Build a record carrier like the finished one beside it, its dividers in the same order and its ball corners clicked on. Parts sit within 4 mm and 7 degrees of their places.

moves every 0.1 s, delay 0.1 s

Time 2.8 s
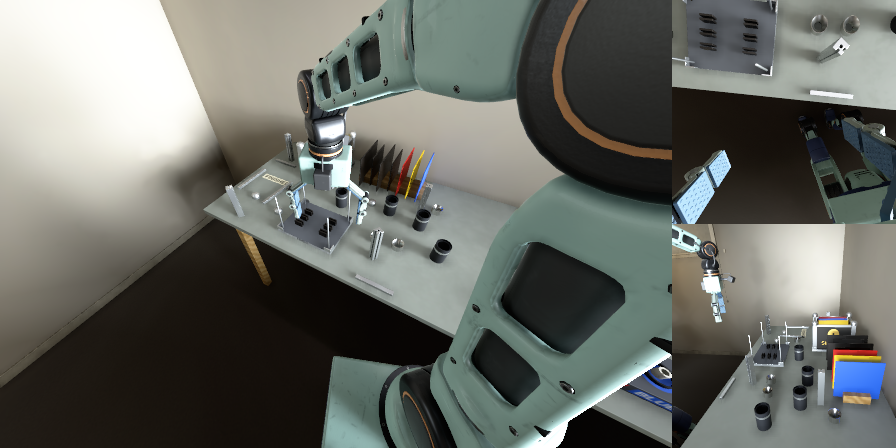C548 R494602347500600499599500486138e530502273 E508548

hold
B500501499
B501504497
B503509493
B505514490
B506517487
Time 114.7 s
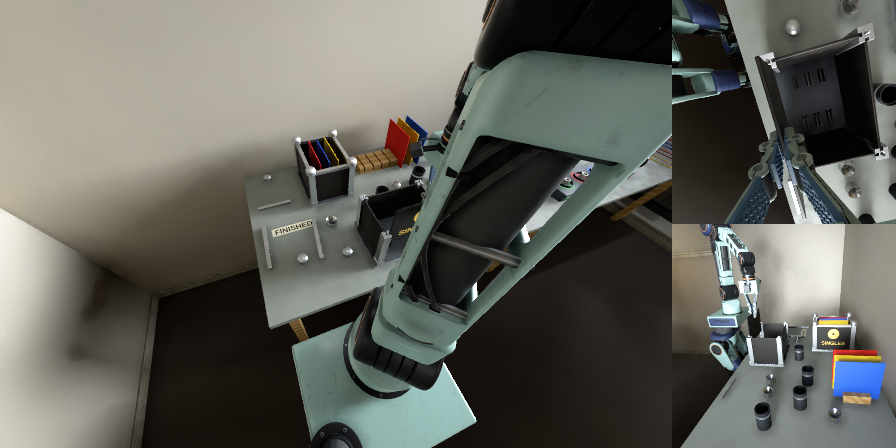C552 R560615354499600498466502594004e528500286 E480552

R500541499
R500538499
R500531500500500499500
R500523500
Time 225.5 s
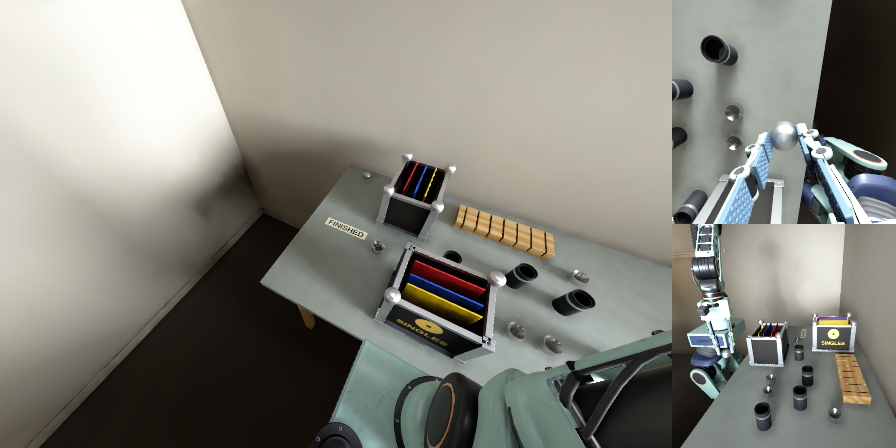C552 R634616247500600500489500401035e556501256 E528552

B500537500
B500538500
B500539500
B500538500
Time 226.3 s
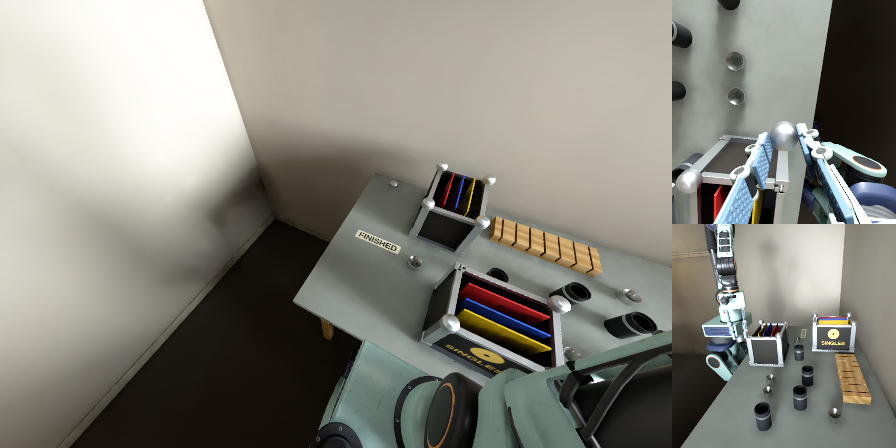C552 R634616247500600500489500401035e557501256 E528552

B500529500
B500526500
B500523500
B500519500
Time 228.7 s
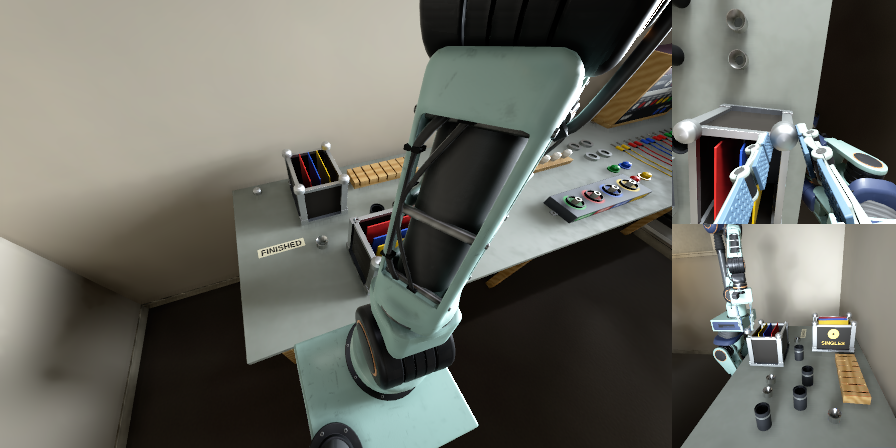C552 R580616343500600500566500424035e523501292 E480552

hold
hold
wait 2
R494506495
R488511491499500500500
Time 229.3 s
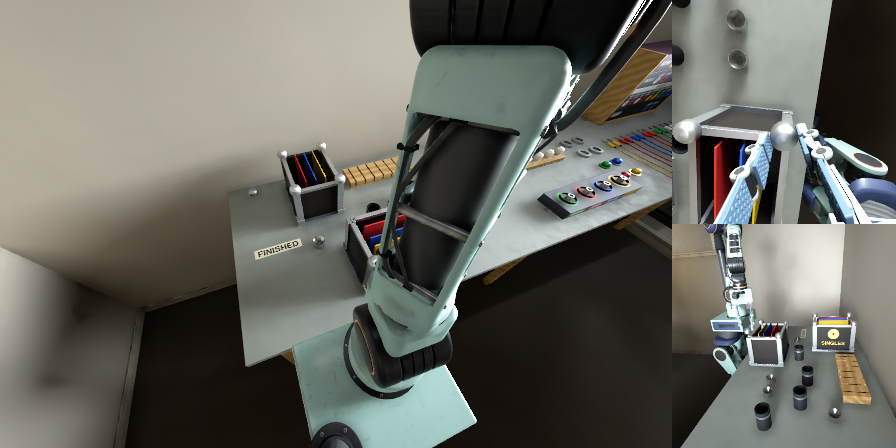C552 R579616343500600500566500425035e522501291 E480552

R488511491
R491510494
R496508497
R499507499
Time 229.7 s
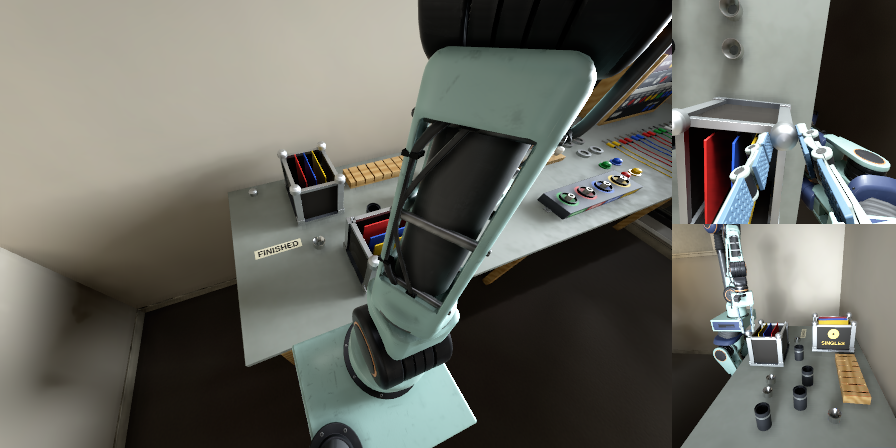C552 R574621340500600499566499425035e522501290 E480552

R500507500
R500508500
R500509500
R501510500
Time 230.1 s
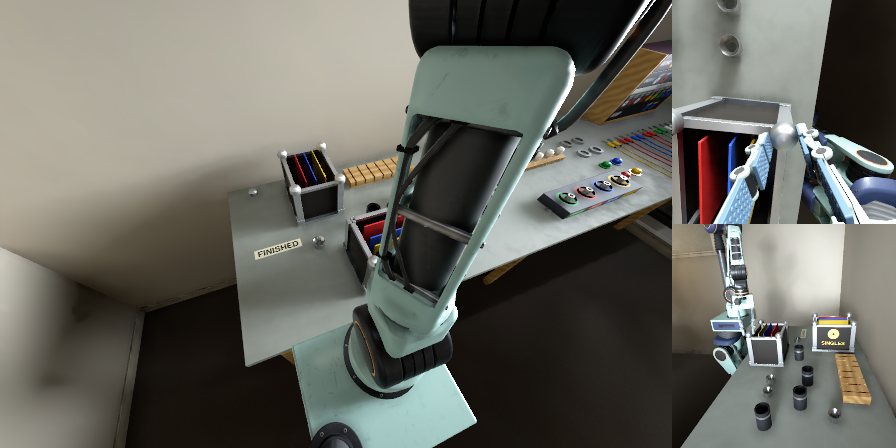C552 R574624340500600499566499425035e522502293 E480552

R500513500
R500518500
R500518500
hold
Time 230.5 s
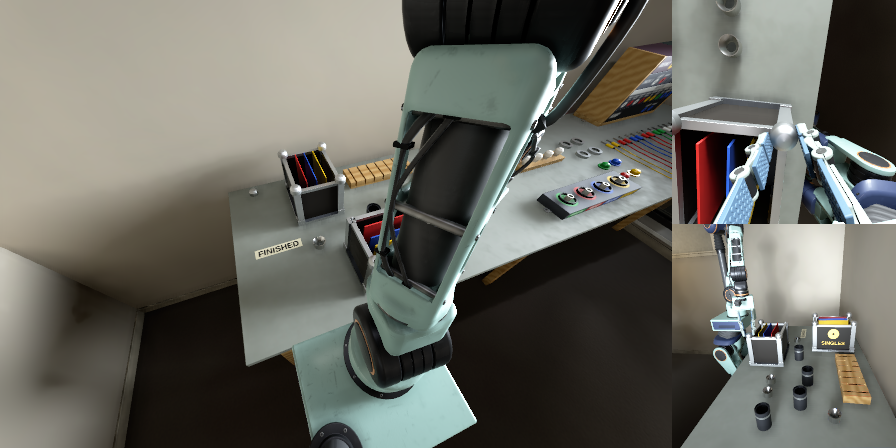C552 R575625341500600500566500425037e522502296 E480552

hold
hold
R500505499
R500503499
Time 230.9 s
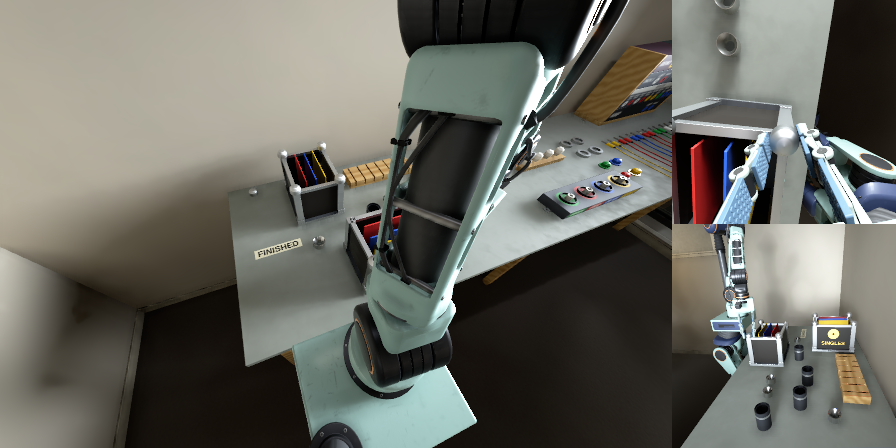C552 R575627340500600500566500425036e522502296 E480552

R500500499
R500497499
hold
hold
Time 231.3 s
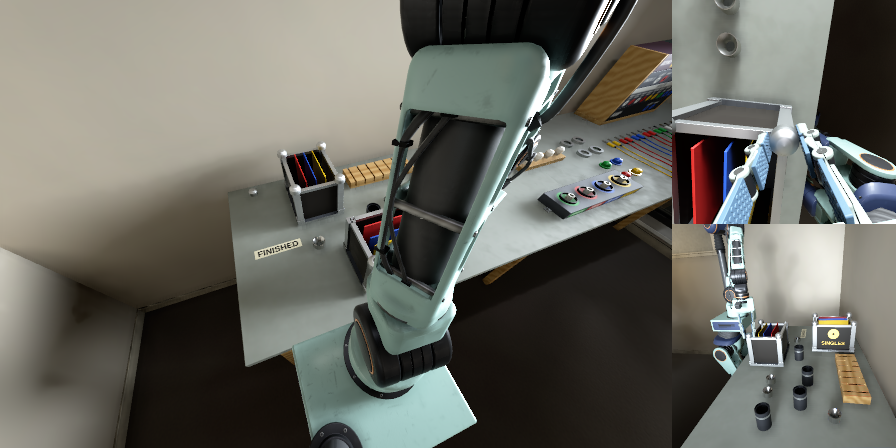C552 R574627340500600500566500425036e522502295 E480552

R500497499499500500516
hold
hold
hold
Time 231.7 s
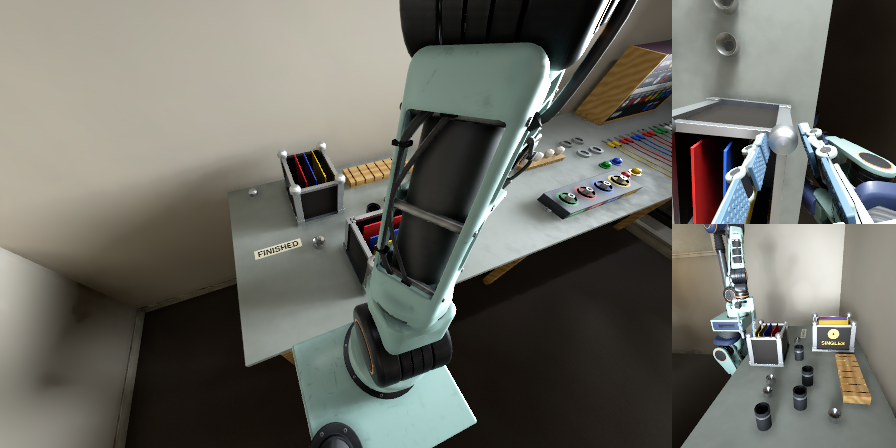C552 R575627340500600499566499425052e522502295 E480552

R499499501
R499492500
R499483500
R495471503501498500500
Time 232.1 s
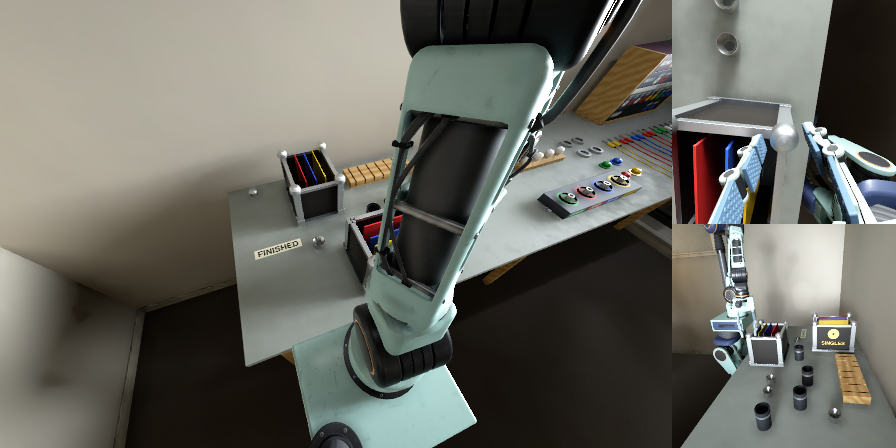C552 R574624339500600499566499425052e522501291 E480552

R488463507501496500508
R473471514501493499500
R460485521501489499500
R451496526501487499500
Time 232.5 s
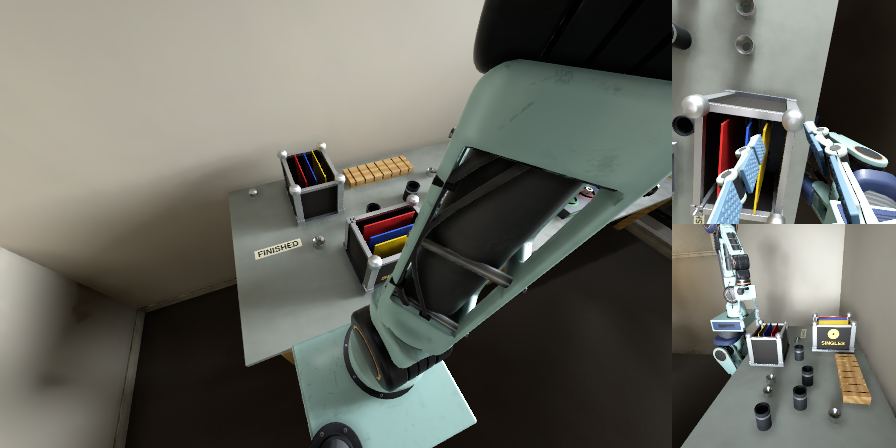C552 R566612345502600501572500430060e526499277 E480552

R447500528502486498500
R447502528503485498500
R447502528503485499500
R447502529503485500500
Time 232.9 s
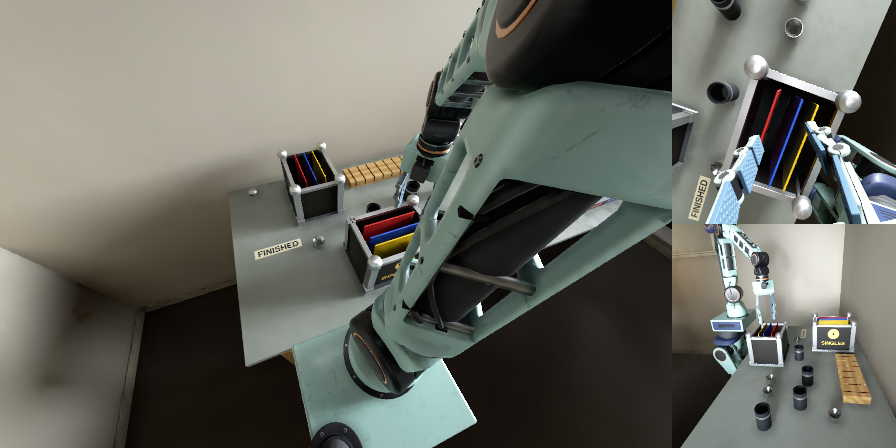C552 R544611356504600505585499448060e523499279 E480552

R447502529503485500500
R448502528503485500500
R448501528503486500500
R447501529503486500500
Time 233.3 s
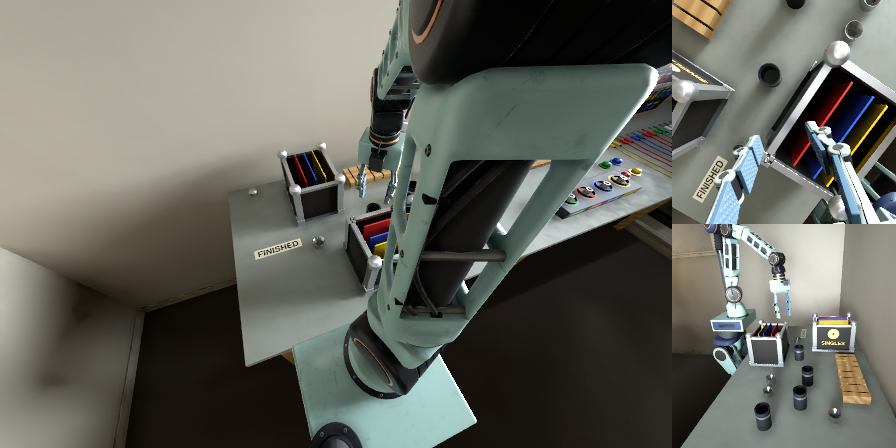C552 R518612370504599510595499470060e515500286 E480552

R448502528503485500500
R448502528504485500500e474508517
R447501529504485500500
R447501529504485501500
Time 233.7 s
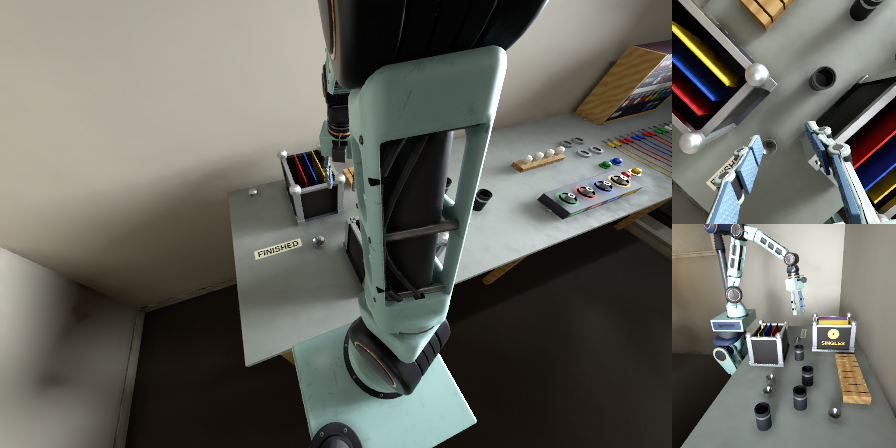C552 R495613383503599515600499492060e503504295 E480552

R449502528503486501500
R449501528504486501500
R448501528504485501500
R448501528504485501500
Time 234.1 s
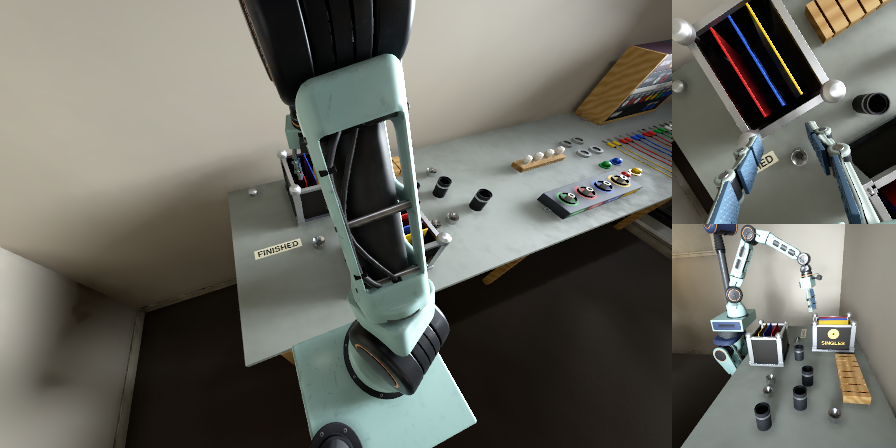C552 R472614395498598519599499514060e493510303 E480552

R448502529503486501500
R448502529503486502500
R449501528504486502500
R448500528504485502500
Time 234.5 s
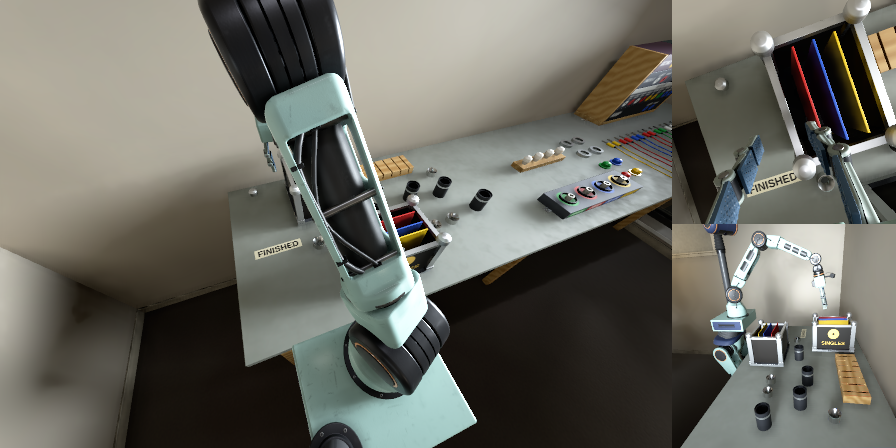C552 R452615406493598521595500533060e484519313 E480552

R448502529504485502500
R450507529503486502500
R450513528503486502500
R454524526503487502500
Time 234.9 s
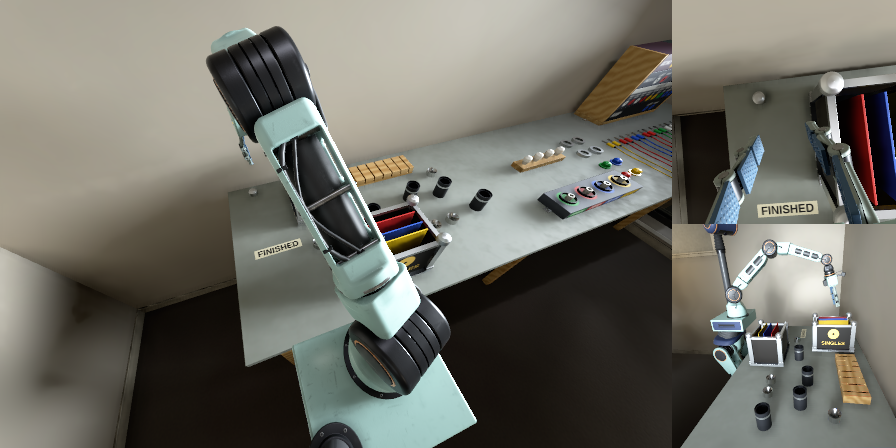C552 R426618419486596523584500555060e476534326 E480552

R462535522503489502500
R472545517502492502500
R482552512502495502500
R491555507
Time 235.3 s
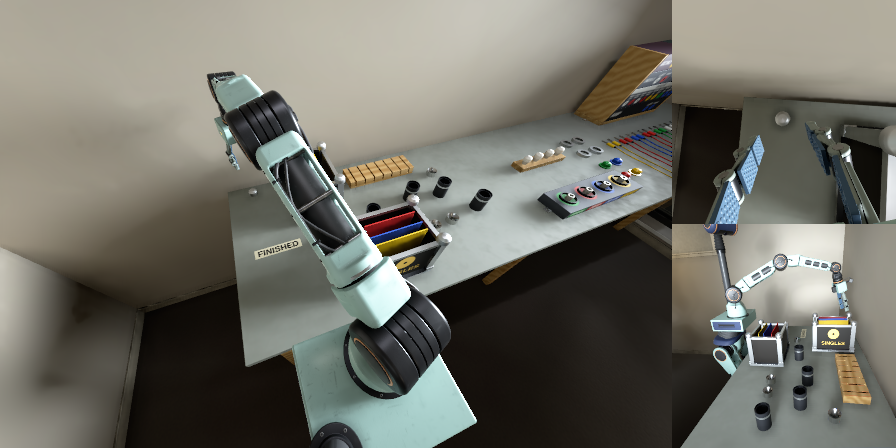C552 R414633426481596522576500565060e470553336 E480552

R497551503501499501500
R500539501
R501525501
R501511501
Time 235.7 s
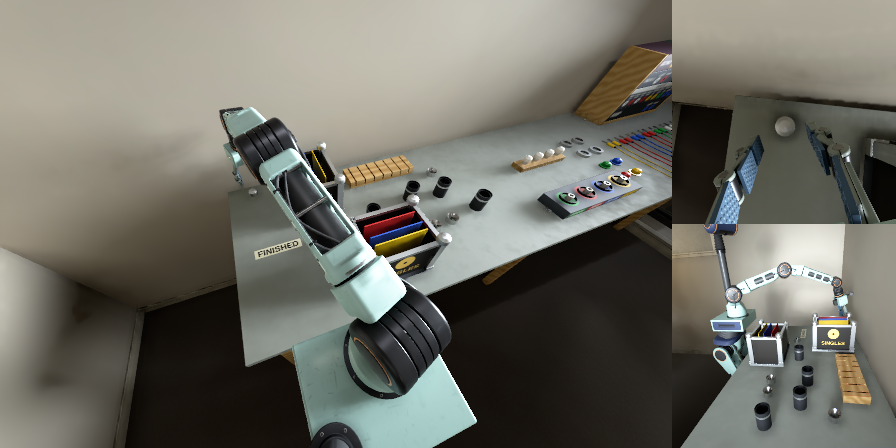C552 R412654427480595523575500566060e469561338 E480552

hold
hold
hold
hold
R498507502
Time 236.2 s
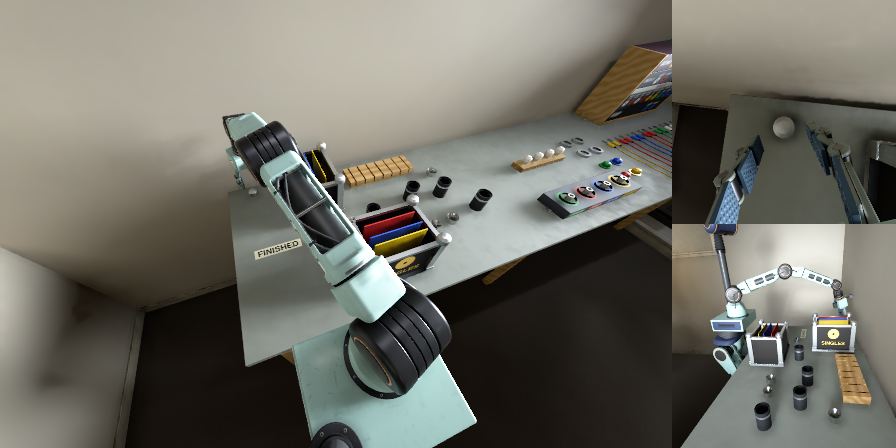C552 R412655427480595523575500566060e469561339 E480552

R496515503
R495525504
R495529504
R497526503
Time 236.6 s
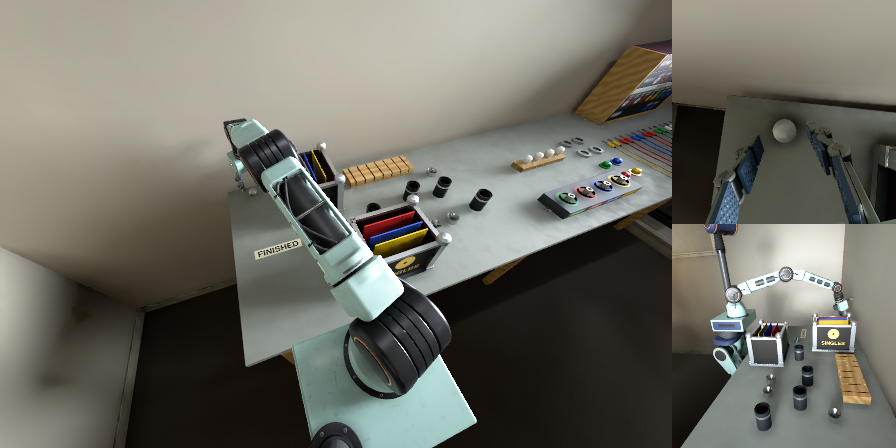C552 R411662429480595523575500566060e468570341 E480552

R499516502
R500507500
hold
hold
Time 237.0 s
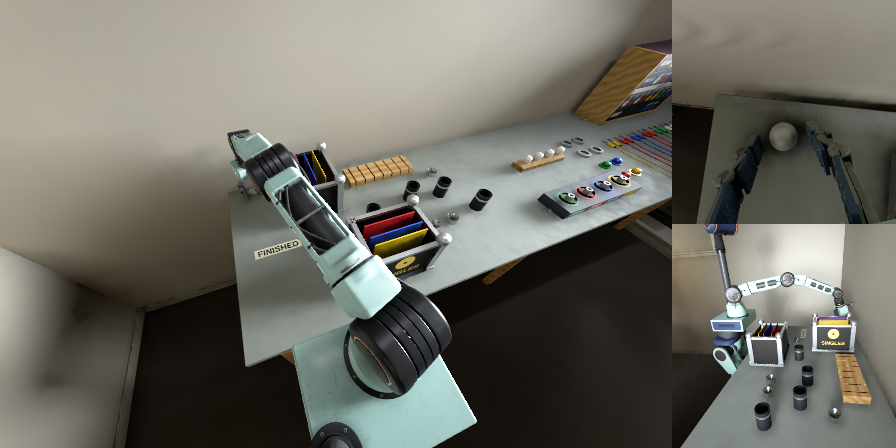C552 R410668429480595523575500566060e468574342 E480552

hold
R500500500500500500460
R500500500500500500460
R500500500500500500460
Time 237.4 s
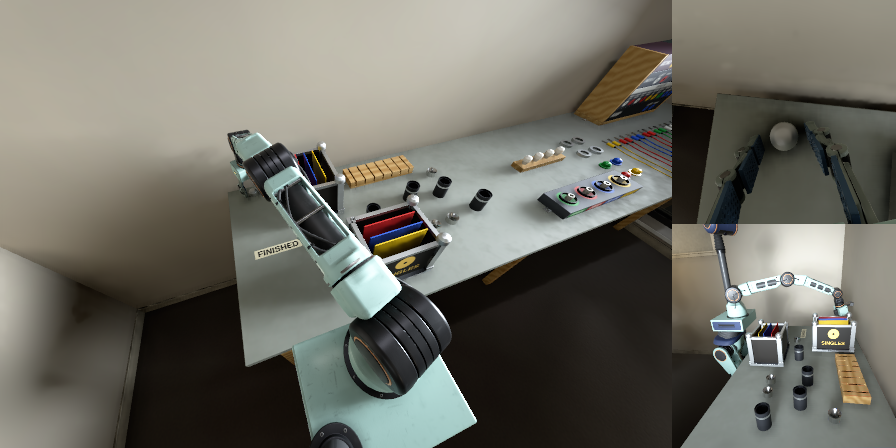C552 R410668429480595523575500566048e468573342 E480552

R500500500500500500460
R500500500500500500464
hold
R500499500
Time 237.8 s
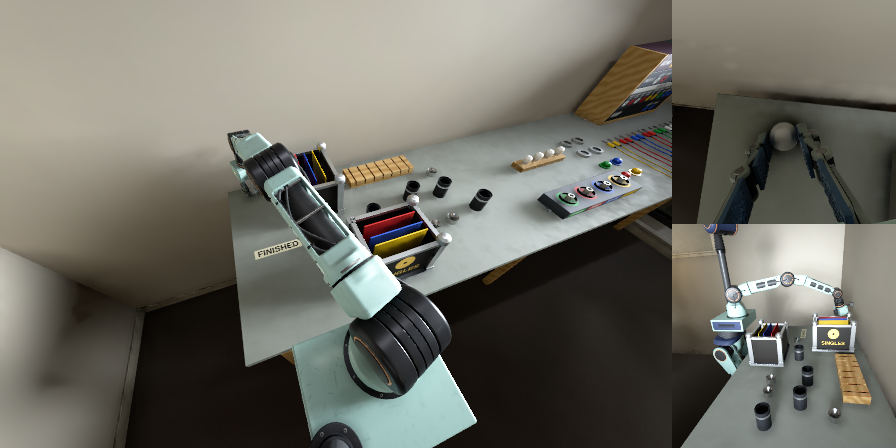C552 R410668429480595523575500566035e468573341 E480552

R500492500
R500481500
R500463500
R500449500e501474492
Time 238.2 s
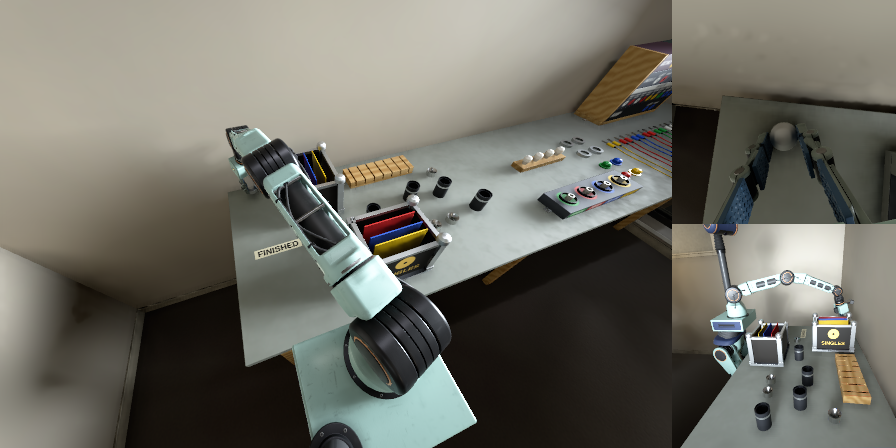C552 R410660429479595523575500566035e468568340 E480552

R501441499e501473491
R501440498
R504439496500499500500
R510441493500498500500
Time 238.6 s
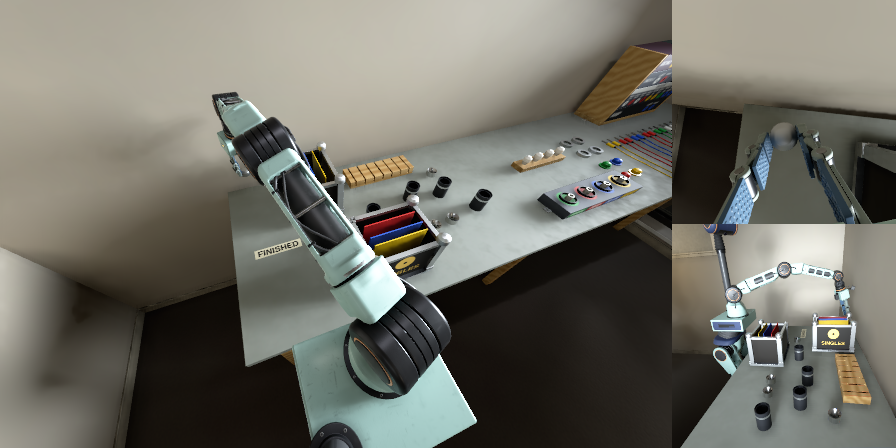C552 R411634428479595523575500566035e470556337 E480552

R518444487500497500500
R526449482499496499500
R536460475499494499500
R543473470499492499500
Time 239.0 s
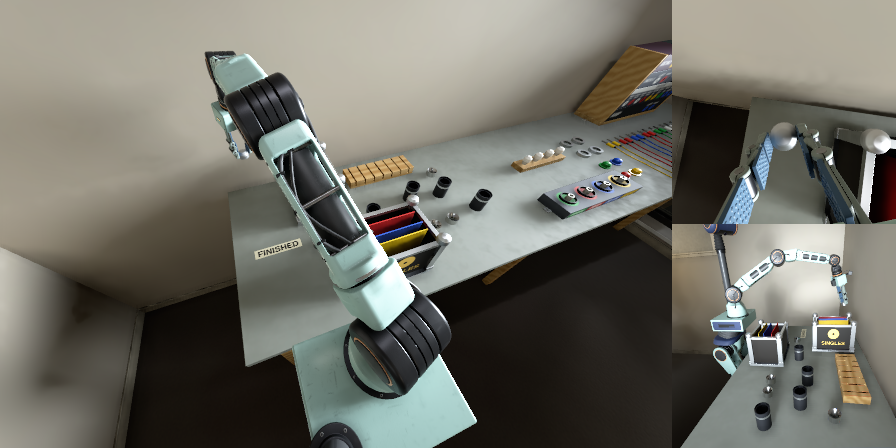C552 R422612421478595522570500571035e478534328 E480552

R548485466500491500500
R550495465500491500500
R550503464499491499500
R550507465498491499500
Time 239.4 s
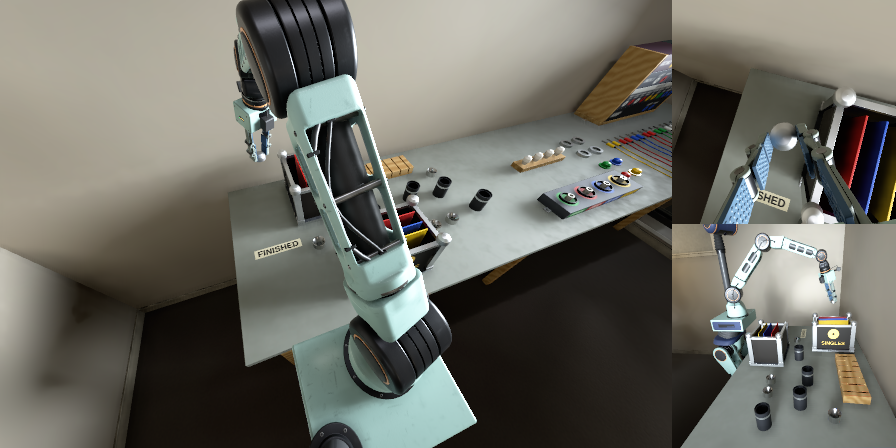C552 R445609404474595519559499581035e493515315 E480552

R550509464499491499500
R551509464499491499500
R551509464499491499500
R550509466499491499500
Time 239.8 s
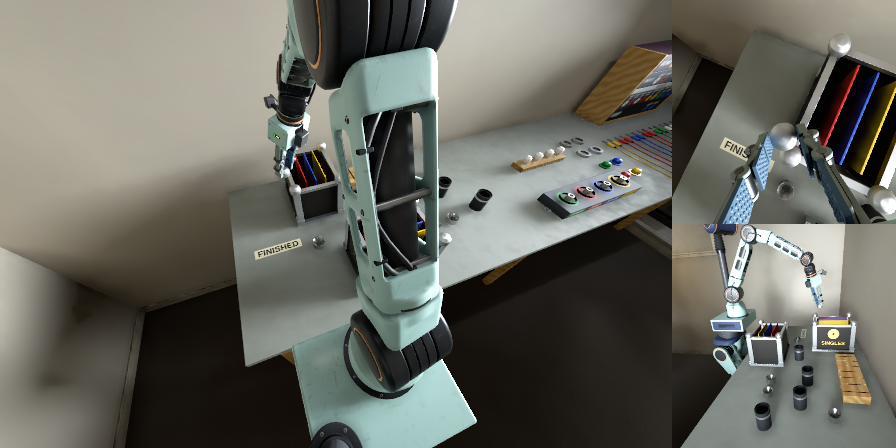C552 R464612390472595516549499587035e507506303 E480552

R550509465499491499500
R550509464499491499500
R549509465499491499500
R550509466499491499500
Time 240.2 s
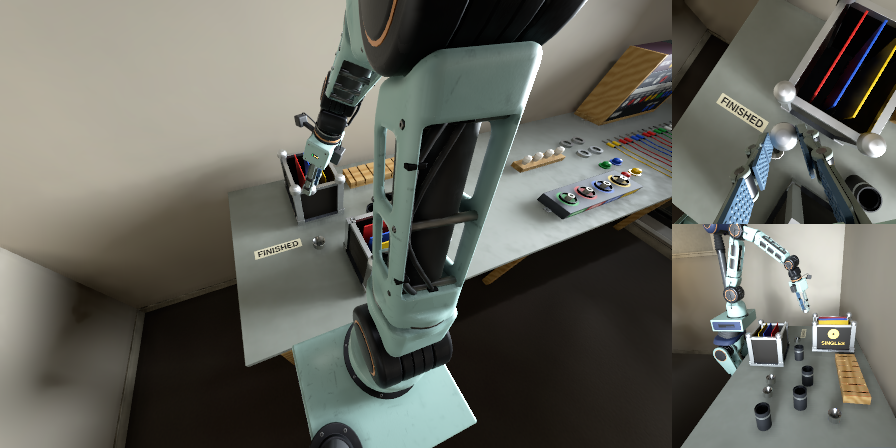C552 R489616372470595512535499594035e516501292 E480552

R548508467499491499500
R544507469499492499500
R533505477499494499500
R521504486499496499500
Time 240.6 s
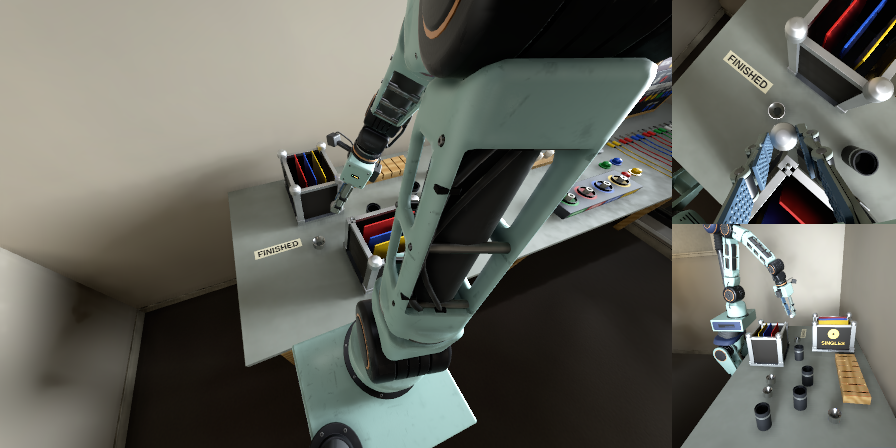C552 R504618361469595509525499597035e521500284 E480552

R510503494
R503501499
hold
hold
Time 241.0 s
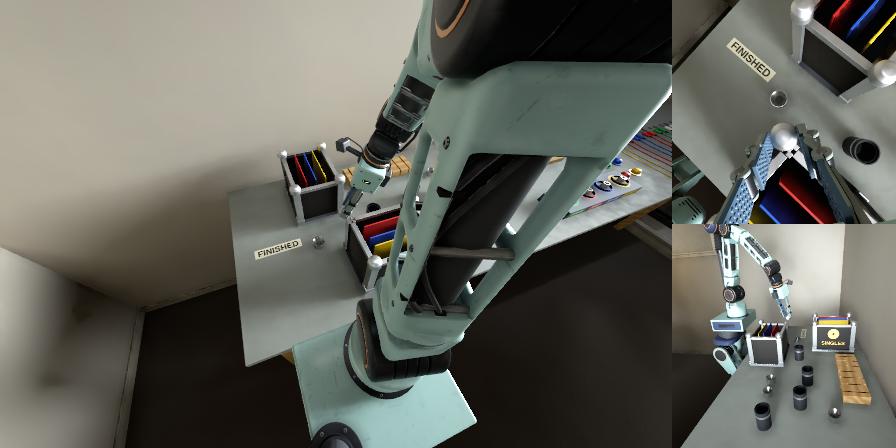C552 R507619360470595507524500597035e521500284 E480552

R506500499
R513502497499500500500
R513504497
R508506498
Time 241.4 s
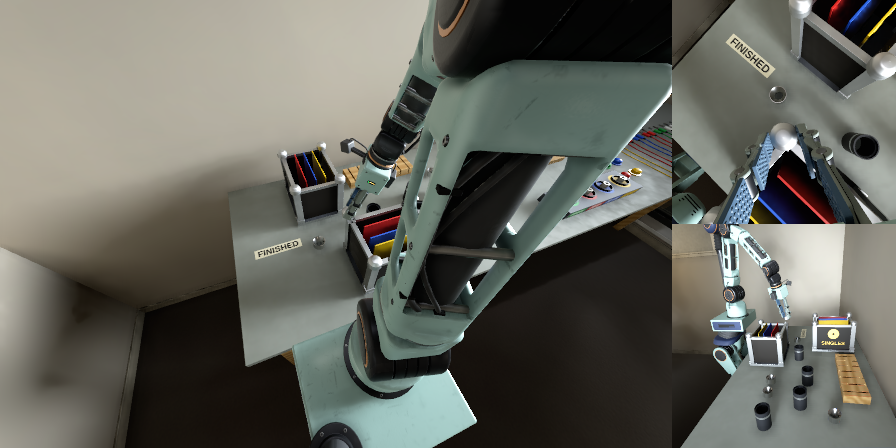C552 R511620359470595507524501597035e522500285 E480552

R504506499500500499500
R502506500
R500507500
R500508500
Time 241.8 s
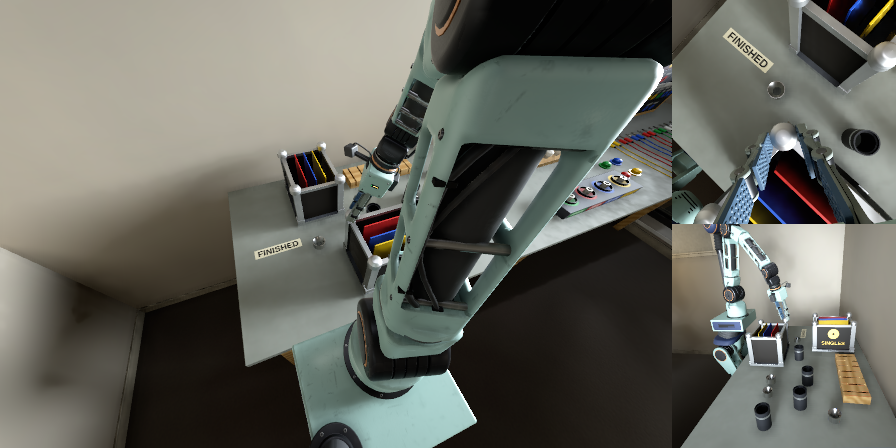C552 R512623359470595507524501597035e522500286 E480552

R500505499
hold
hold
R499504501
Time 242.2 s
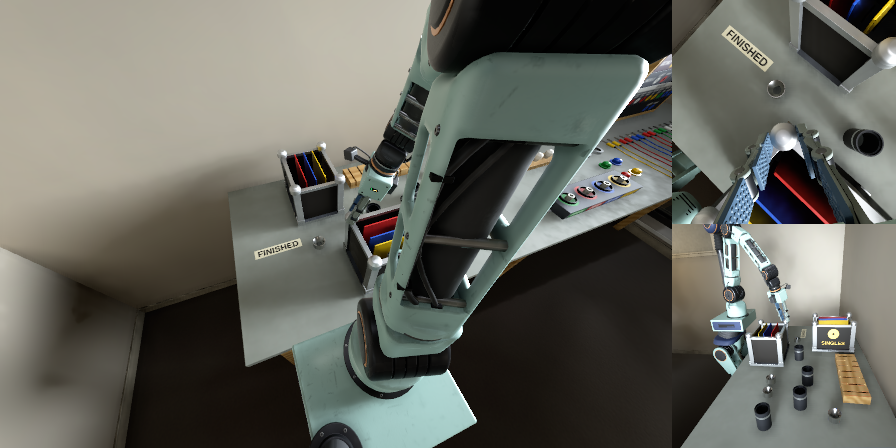C552 R512624358470595507524500597035e522500287 E480552

R499509501
R499512500
R498517500
R498518500
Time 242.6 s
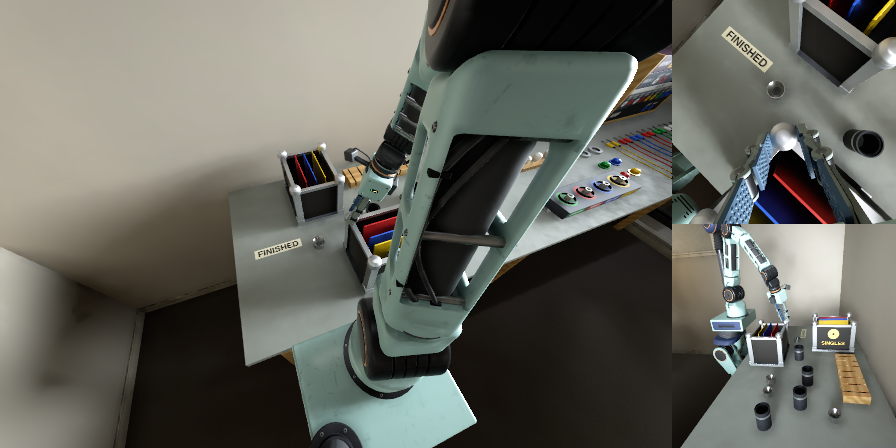C552 R512625359469595507524500597035e522501290 E480552

hold
hold
R498510501
R499504500
R499500500
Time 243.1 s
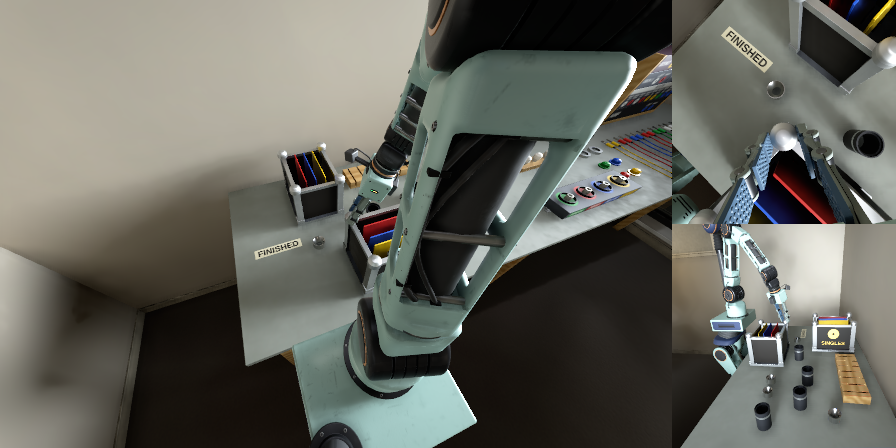C552 R512625359470595507524500597035e522500288 E480552

R499497500
hold
hold
R499497500500500501517
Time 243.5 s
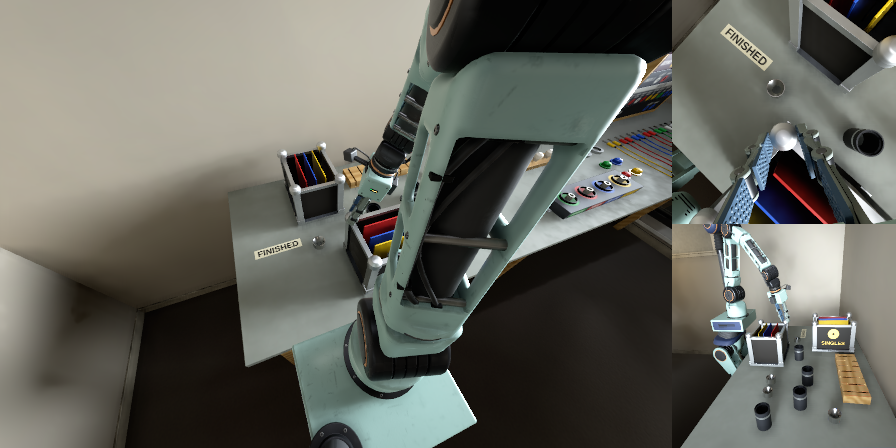C552 R512625358471595507524500597035e522500287 E480552

hold
hold
hold
R501499500
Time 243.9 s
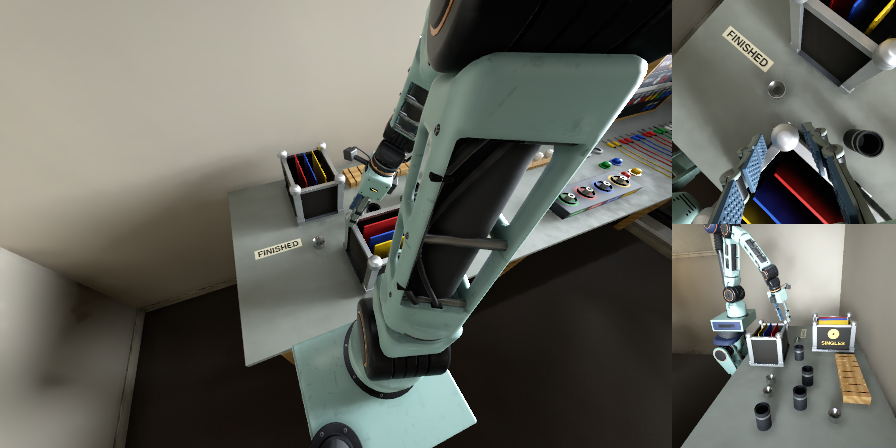C552 R512624358470595507523501597052e522500287 E480552

R501492500
R501481500
R501465499
R503456498500500499500
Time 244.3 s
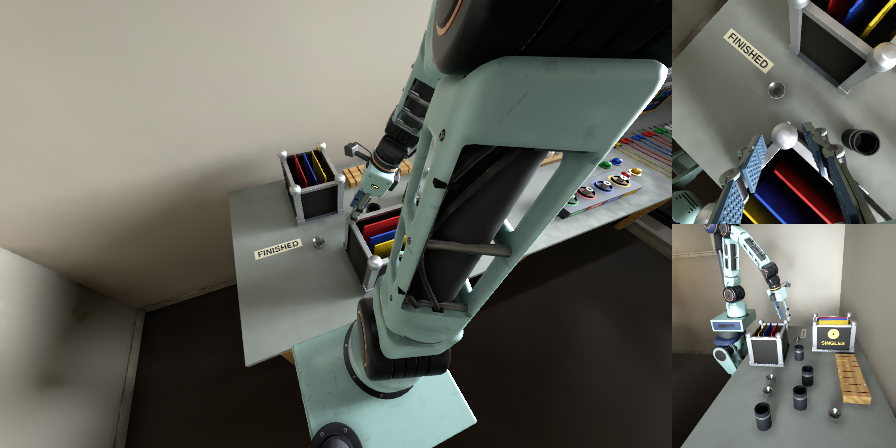C552 R512618358470595507524501597052e522499281 E480552

R502470498
R500489499
hold
R500501500
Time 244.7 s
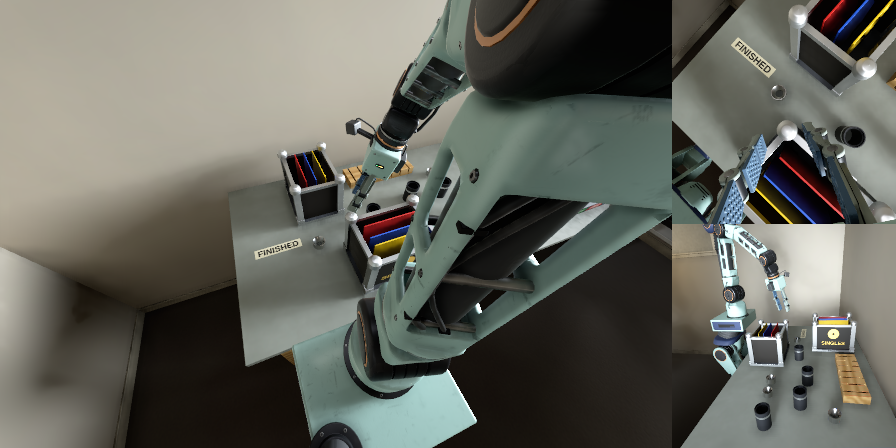C552 R513608358471595507524500597052e523499276 E480552

Re504500501
hold
hold
hold
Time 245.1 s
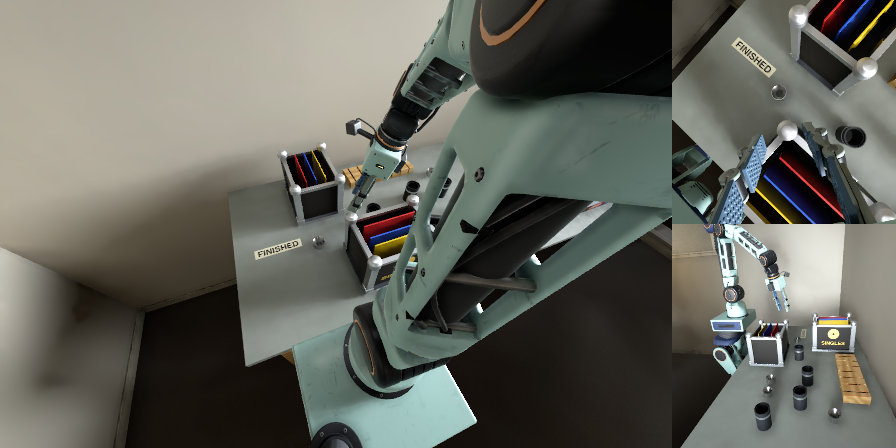C552 R513608358471595507524500597052e524499276 E480552

Re504501500
hold
R502496498500500500528
R514482491499500499500e520500482
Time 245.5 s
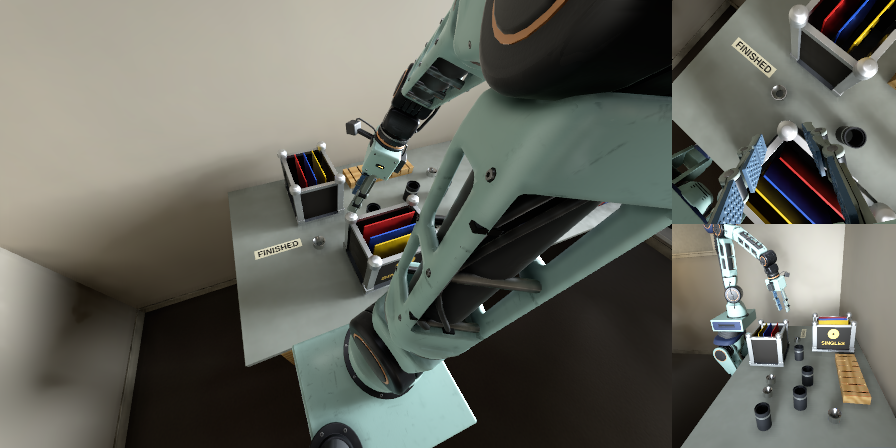C552 R513607357471596507524500597053e525499275 E480552

R523470485499500497500
R522476485499500497500
R518487488499500497500
R517492488499500497500
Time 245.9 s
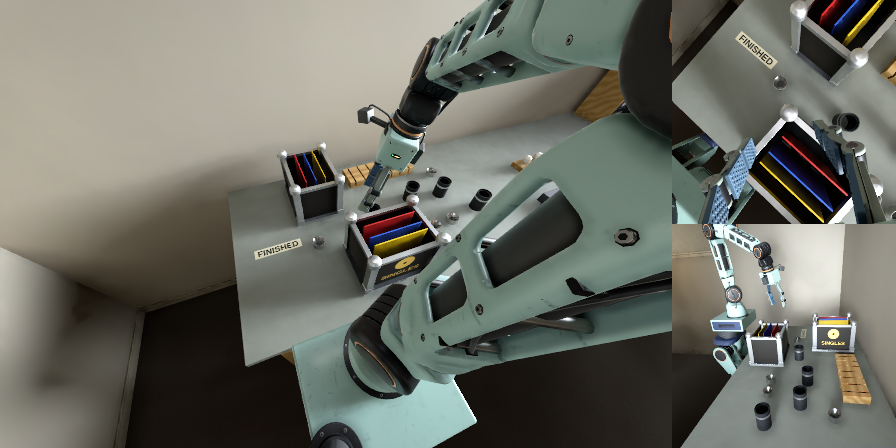C552 R522598352475597506524500597080e535500265 E480552

R523490483499500496500
R531485473499500495500
R537481465498500494500
R537479461498500493500
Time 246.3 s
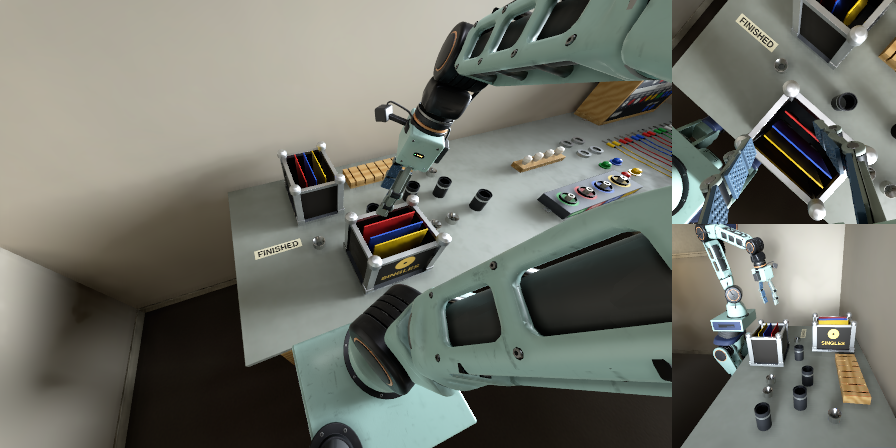C552 R533592343481598505524500597080e543503251 E480552

R532481463498500493500
R522486471498500494500
R513492482498500496500
R506497492
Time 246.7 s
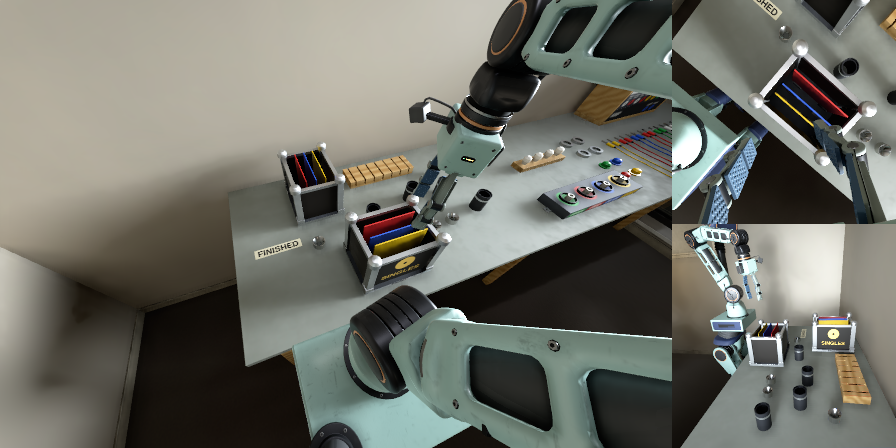C552 R545585329489599504524499597080e546508238 E480552

hold
R500500500
hold
hold
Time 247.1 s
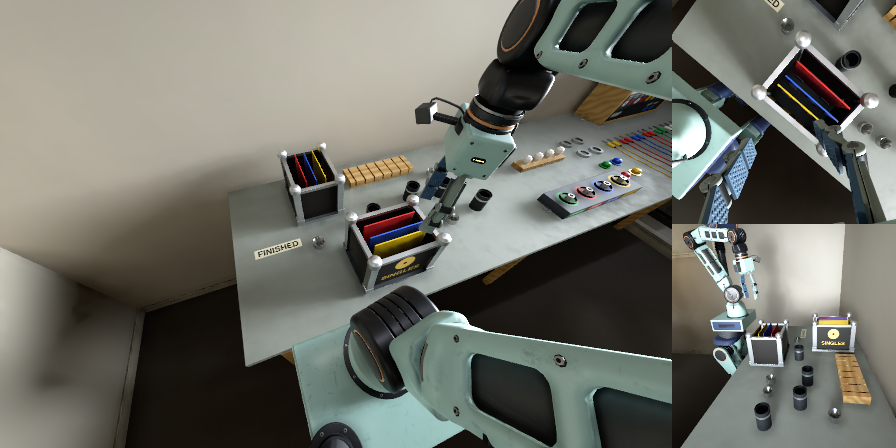C552 R546584328490599503524500597080e546508238 E480552

hold
hold
hold
hold
